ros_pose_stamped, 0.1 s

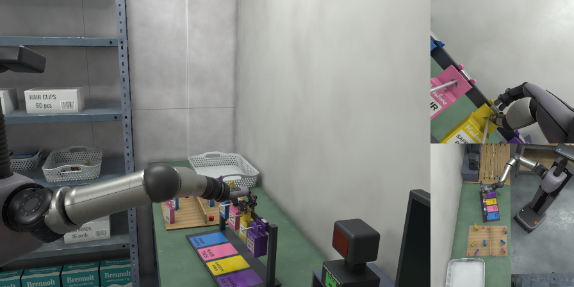R 630 -400 209, 40 -28 -87, 72 -49 49, 14, tips 12 26 104, 20 52 106, 5 53 106, -8 34 55. Base. Camera -347 -902 721, 81 53 -26, 55 -84 1
pose: {position: {x: 0.6301, y: -0.3997, z: 0.2092}, orientation: {x: 0.857, y: 0.451, z: 0.117, w: 0.222}}
gripper: {position: 0.0138}
thumb: {thumb_x: 0.0124, thumb_y: 0.0261, thumb_z: 0.1043}
index: {index_x: 0.0202, index_y: 0.0521, index_z: 0.1056}
middle: {middle_x: 0.0049, middle_y: 0.0528, middle_z: 0.1058}
ring: {ring_x: -0.0085, ring_y: 0.0336, ring_z: 0.0554}
base: {forward: 0.0000, left: 0.0000, turn_left: 0.000}

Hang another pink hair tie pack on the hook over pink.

pose: {position: {x: 0.6297, y: -0.3995, z: 0.2107}, orientation: {x: 0.857, y: 0.451, z: 0.117, w: 0.222}}
gripper: {position: 0.0141}
thumb: {thumb_x: 0.0124, thumb_y: 0.0256, thumb_z: 0.1048}
index: {index_x: 0.0202, index_y: 0.0522, index_z: 0.1056}
middle: {middle_x: 0.0048, middle_y: 0.0529, middle_z: 0.1058}
ring: {ring_x: -0.0085, ring_y: 0.0336, ring_z: 0.0549}
base: {forward: -0.0002, left: -0.0001, turn_left: 0.000}
